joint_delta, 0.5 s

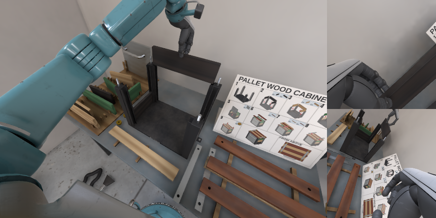R joints 96 94 -62 90 120 -90 -48, 399 -499 340, 0 0 -100, 64 76 0, 19, tips 17 23 106, 17 71 107, 6 44 74. L joints 98 19 -55 71 57 -93 30, 650 121 347, -7 1 -100, -97 21 8, 9, tips 15 -35 124, 23 -59 126, 6 -59 125. Torso joints 240. Base. Head 20 49. Camera 170 27 563, 62 23 -75, 35 -94 0

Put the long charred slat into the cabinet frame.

R500500500500500500500501t500500500i500500500m500500500 L489503498508495506504491t500482493i498511496m500511494 B500500500 E499500
